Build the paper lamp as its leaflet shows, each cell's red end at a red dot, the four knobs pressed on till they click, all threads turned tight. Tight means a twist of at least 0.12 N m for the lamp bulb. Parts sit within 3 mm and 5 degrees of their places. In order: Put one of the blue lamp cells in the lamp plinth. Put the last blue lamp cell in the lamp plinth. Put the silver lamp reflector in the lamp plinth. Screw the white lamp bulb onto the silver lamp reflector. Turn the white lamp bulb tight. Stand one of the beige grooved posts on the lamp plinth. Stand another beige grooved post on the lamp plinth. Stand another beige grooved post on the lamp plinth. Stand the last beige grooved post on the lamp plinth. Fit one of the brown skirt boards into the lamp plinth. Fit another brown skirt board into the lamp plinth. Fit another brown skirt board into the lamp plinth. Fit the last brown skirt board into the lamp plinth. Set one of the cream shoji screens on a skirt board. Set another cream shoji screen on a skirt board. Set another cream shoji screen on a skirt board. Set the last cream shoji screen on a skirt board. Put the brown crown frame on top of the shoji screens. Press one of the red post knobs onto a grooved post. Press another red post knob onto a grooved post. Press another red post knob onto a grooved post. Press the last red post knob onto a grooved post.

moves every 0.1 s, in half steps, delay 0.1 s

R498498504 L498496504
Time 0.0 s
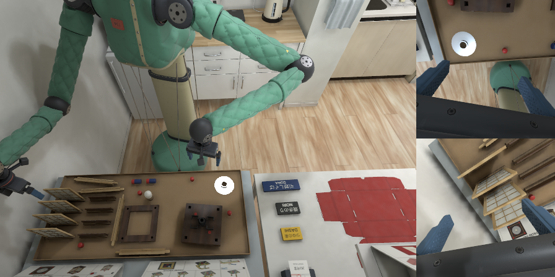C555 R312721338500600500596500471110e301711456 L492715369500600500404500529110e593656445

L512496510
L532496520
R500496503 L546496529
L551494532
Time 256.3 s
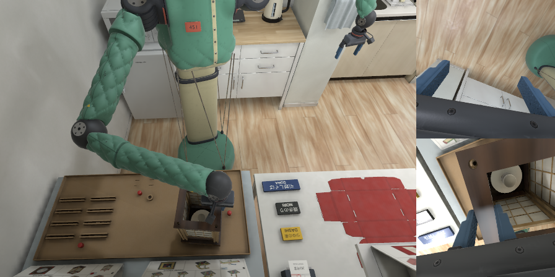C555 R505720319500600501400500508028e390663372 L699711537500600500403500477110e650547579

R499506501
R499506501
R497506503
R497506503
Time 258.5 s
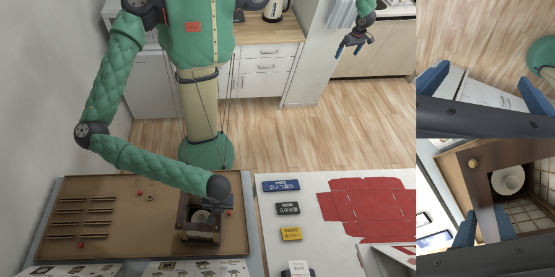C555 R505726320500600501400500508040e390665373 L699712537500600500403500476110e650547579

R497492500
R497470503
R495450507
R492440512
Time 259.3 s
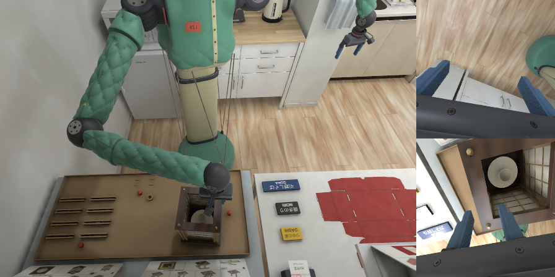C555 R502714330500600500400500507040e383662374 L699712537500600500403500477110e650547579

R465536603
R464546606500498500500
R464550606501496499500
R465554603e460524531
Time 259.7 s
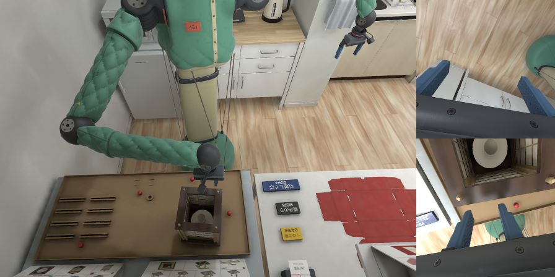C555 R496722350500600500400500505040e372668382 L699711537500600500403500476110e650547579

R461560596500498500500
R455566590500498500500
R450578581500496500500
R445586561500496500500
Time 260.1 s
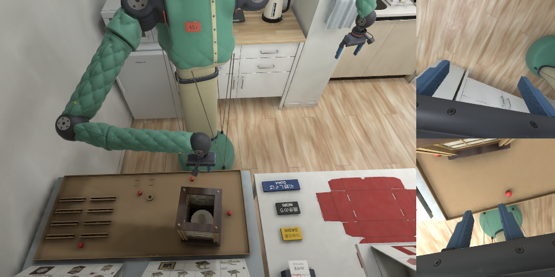C555 R488736370500600500400500503040e361673391 L699712537500600500403500477110e650547579

R441596546
R442602529500498500500
R453602516500496500500
R467602511
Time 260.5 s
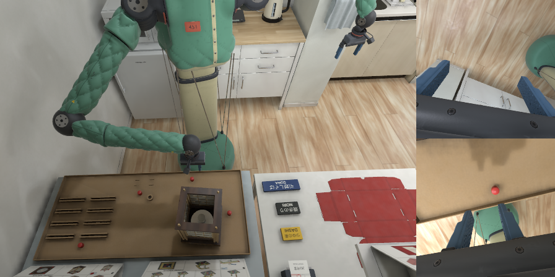C555 R476758379500600500400500501040e354678400 L699711537500600500403500476110e650547579

R480590508500498500500
R490566504
R494542503
R497518503
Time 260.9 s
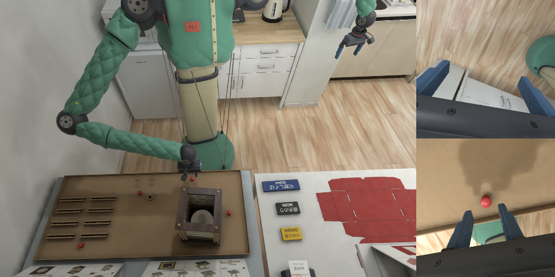C555 R473776380500600500400500499040e354683403 L699712537500600500403500477110e650547579

hold
hold
R497512500
R497530500
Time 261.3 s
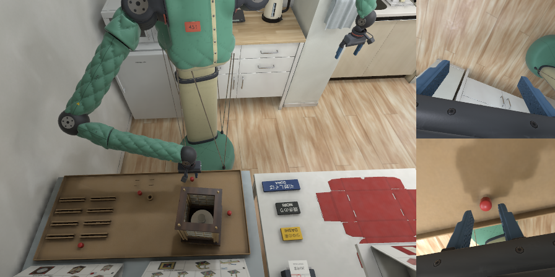C555 R472777380500600500400500499040e355684404 L699712537500600500403500477110e650547579

R499536501499498499500
R499530501
R497516503
R497502503500500500500
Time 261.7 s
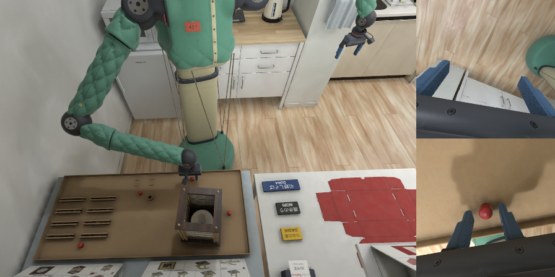C555 R472785380500600500400500498040e356687405 L699712537500600500403500477110e650547579

R499498501
R499498501500500500460
R499498501
hold
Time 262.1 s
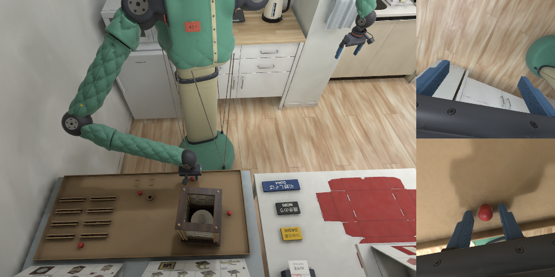C555 R472785380500600500400500498025e356687405 L699712537500600500403500476110e650547579

hold
hold
hold
R499474501
R499448501
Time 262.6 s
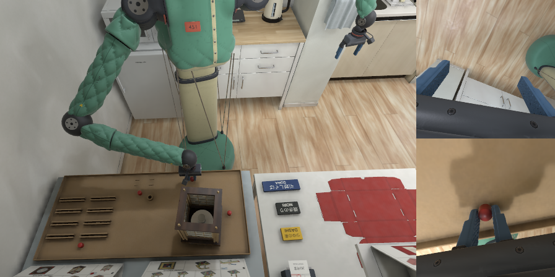C555 R472784380500600500400500498021e356686404 L699712537500600500403500477110e650547579

R497420500500502500500
R497400497500504500500
R496386484500504500500
R497386476501504499500
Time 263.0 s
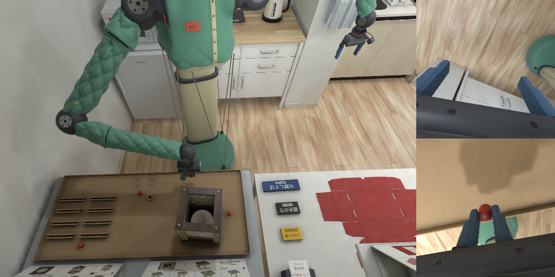C555 R472766379500600499400500500021e351678402 L699712537500600500403500476110e650547579

R497386462500504500500
R498392450501504501500
R497396438501504501500e507452466
R497404429500504500500e508454468
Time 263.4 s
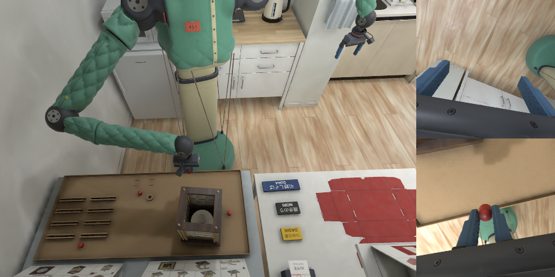C555 R472742370500600500400500503021e350668397 L699712537500600500403500476110e650547579

R496406419500504500500e513460469
R495412418500504500500e515462470
R496422422500504500500
R496428425500504500500
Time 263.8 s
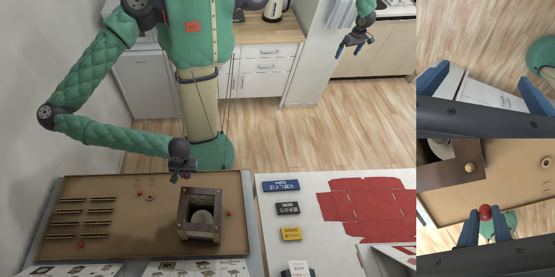C555 R472723352500600500400500506021e352659391 L699712537500600500403500477110e650547579

R497450440500504500500
R496474457
R497500476499502499500
R499518493
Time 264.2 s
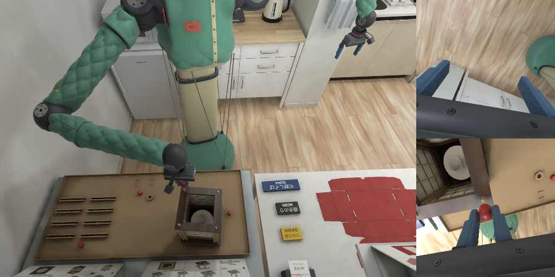C555 R471715340500600500400500509021e354657388 L699712537500600500403500477110e650547579

R499516501
hold
hold
hold
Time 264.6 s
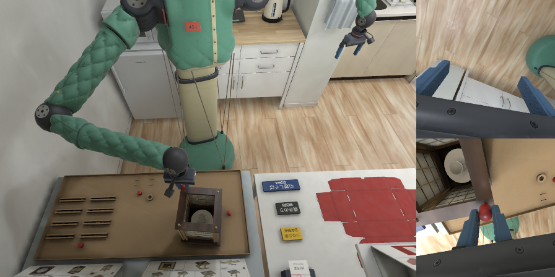C555 R471717340500600500400500509021e354658389 L699712537500600500403500476110e650547579

R497500500
R497504500
R497506503
R497506503
R497506503
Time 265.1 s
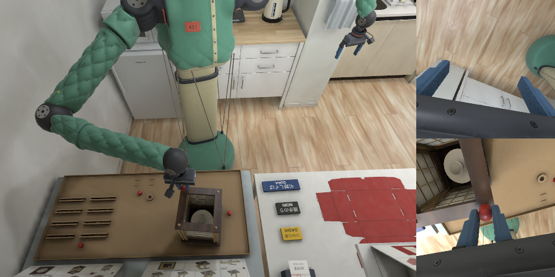C555 R471719340500600500400500509021e354658389 L699712537500600500403500476110e650547579

R497506503
R499506501
R499506501
R497508503
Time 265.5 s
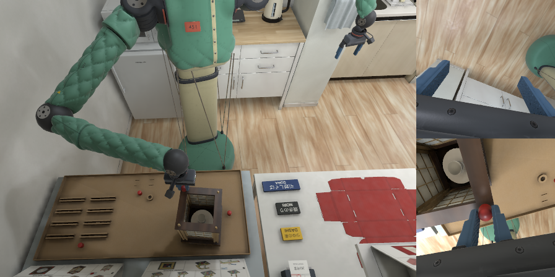C555 R471721340500600500400500509021e354659389 L699712537500600500403500476110e650547579

R496508501
R497504500
R497498503
R497498503
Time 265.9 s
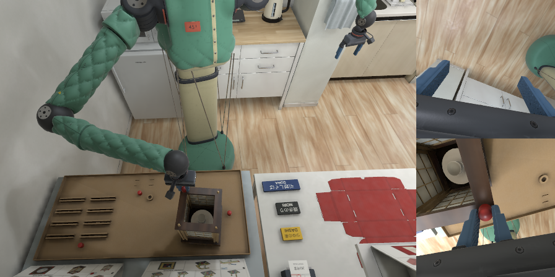C555 R471722340500600500400500509021e354659389 L699712537500600500403500476110e650547579

hold
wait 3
R497502503
R497508503
R499512501
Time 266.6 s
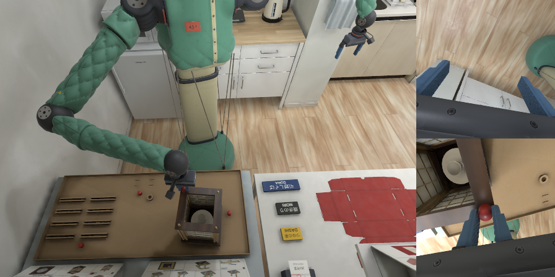C555 R471722340500600499400501509021e354659389 L699712537500600500403500476110e650547579

R497514500501500501500
R496516501
hold
hold
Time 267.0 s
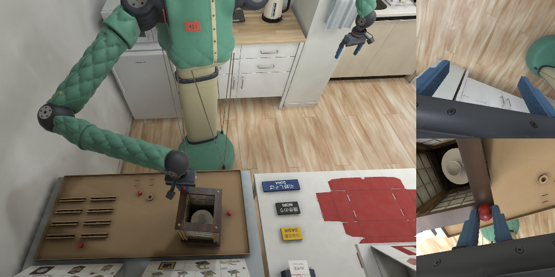C555 R471722340500600500400500509021e355660389 L699712537500600500403500476110e650547579

hold
R497498500500500500500
hold
hold
hold
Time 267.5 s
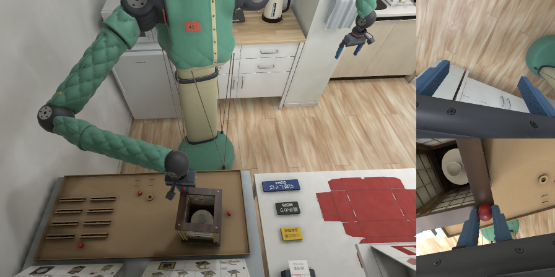C555 R472722339500600500400500509021e355660389 L699712537500600500403500477110e650547579

hold
R497496503
hold
hold
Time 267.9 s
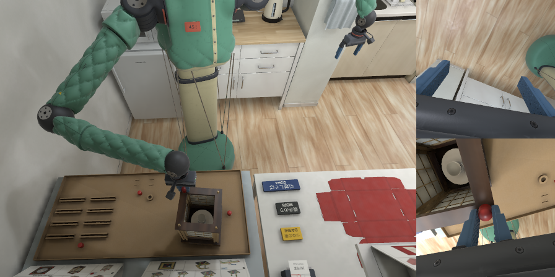C555 R471722340500600500400500509021e355660389 L699711537500600500403500476110e650547579

hold
R499498501500500500513
hold
R497496503
hold
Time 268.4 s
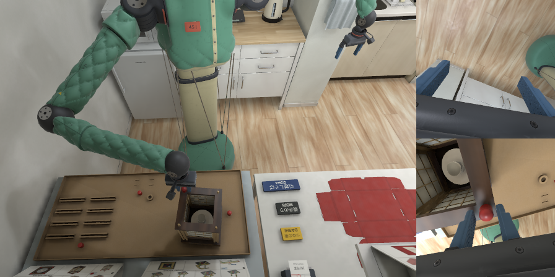C555 R472722340500600500400500509034e355660389 L699712537500600500403500477110e650547579

hold
R497486503
R497472503500500500508
R493464504
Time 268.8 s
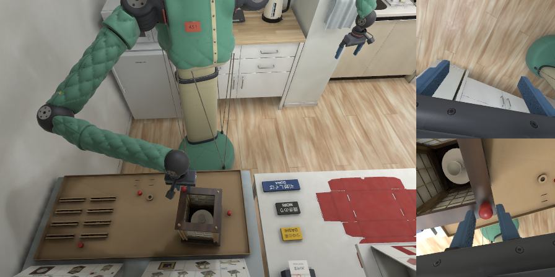C555 R472719340500600500400500509034e355658388 L699711537500600500403500476110e650547579

R487464507
R465480513
R441502519500498500500
R415522526
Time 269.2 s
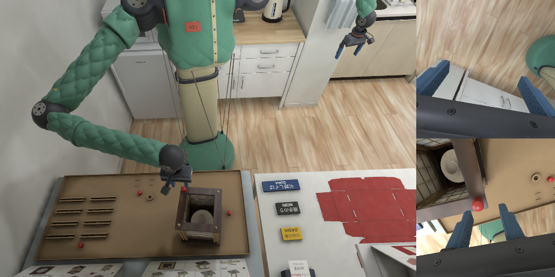C555 R463716343499600500400499508042e348656392 L699712537500600500403500477110e650547579

R400536533500496500500
R391546535501496499500
R392548534501496499500
R392550534500496500500
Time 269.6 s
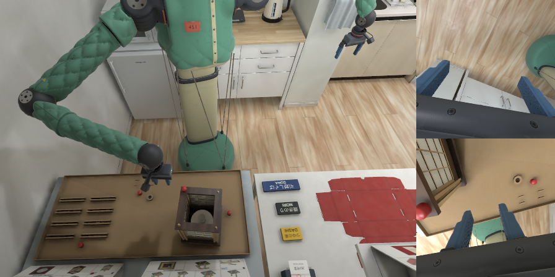C555 R443725349500600500400500506042e331652407 L699711537500600500403500476110e650547579

R392552534
R395554534500498500500
R395558534500496500500
R403570530500496500500
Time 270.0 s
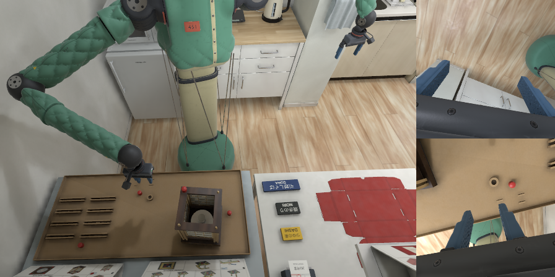C555 R418739357500600500400500503042e318646422 L699712537500600500403500476110e650548579

R415582526500496500500e473490539
R431598523500496500500e489504521
R451604515500496500500e503520506
R470610511
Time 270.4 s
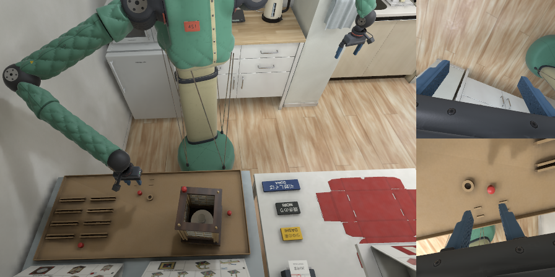C555 R405758361500600500400500500042e315647428 L699711537500600500403500476110e651548579

R484602506499498501500
R494574503
R497552503500498500500
R499524501
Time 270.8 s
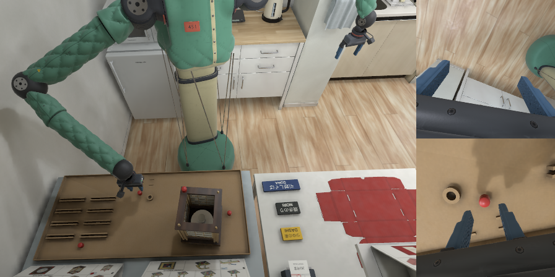C555 R403775362499600501400499499042e318654427 L699712537500600500403500477110e651548579

hold
R497498503
hold
hold
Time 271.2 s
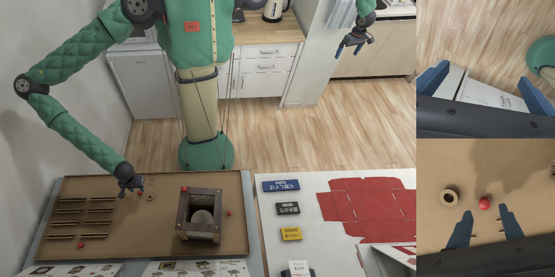C555 R404777362499600501400499499042e318655426 L699712537500600500403500476110e650548579

hold
R499498499
R499500499
hold
hold
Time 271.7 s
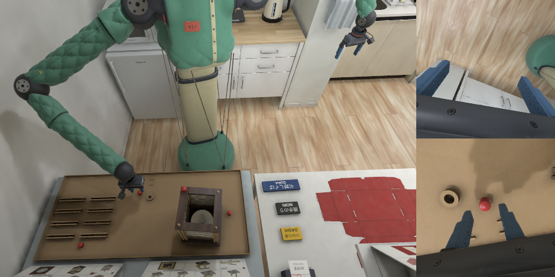C555 R404777362499600501400499499042e319655426 L699712537500600500403500477110e650548579

hold
R500512503499500499500
R500528503
R499536501
R497534500
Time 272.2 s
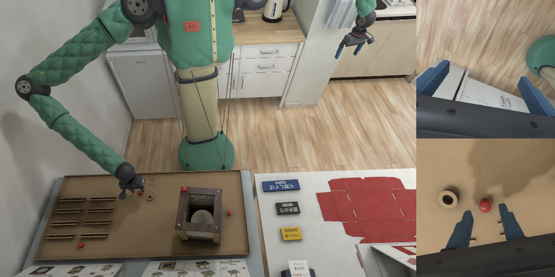C555 R404782362500600500400500499042e320658426 L699712537500600500403500476110e650548579

R499520501
R499506501
hold
R499498501500500500460
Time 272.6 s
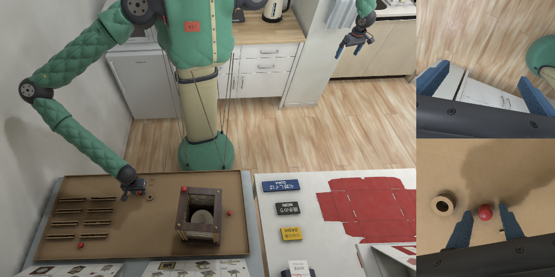C555 R404785362500600500400500499042e321659425 L699712537500600500403500477110e650548579

R499498501500500500460
R499498501500500500460
hold
hold
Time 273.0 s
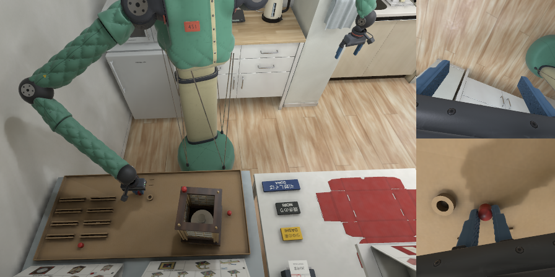C555 R404785362500600500400500498020e321659425 L699712537500600500403500476110e650548579

hold
R499478501
R501458499
R515442486499502499500
R534434472
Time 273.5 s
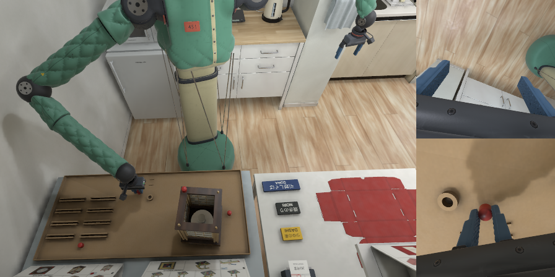C555 R405777361500600500400500499020e319656426 L699711537500600500403500476110e650548579

R551426455500502500500
R566420445500504500500
R572418436e539502445
R572420436500502500500
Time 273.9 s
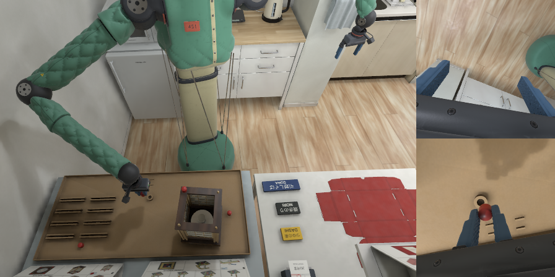C555 R421758347500600499400500501020e325656417 L699712537500600500403500477110e651548579

R572420436500504500500
R572424439
R572422439500502500500
R573420438500504500500
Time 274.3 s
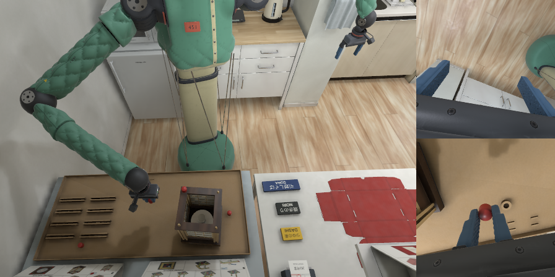C555 R437742333500600500400500504020e335657405 L699712537500600500403500477110e650548579

R571422438500504500500
R575422437
R572424436500502500500
R571422438500504500500
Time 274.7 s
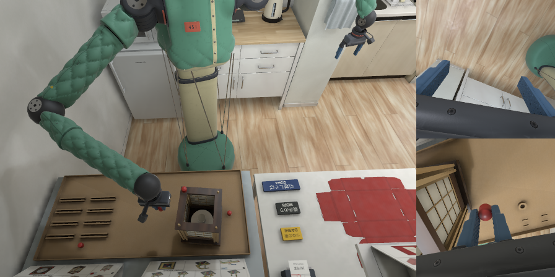C555 R451727320500600500400500506020e348657393 L699712537500600500403500477110e650548579

R568426441500504500500e575482439
R563436445499504499500e574484445
R553456454
R538480468
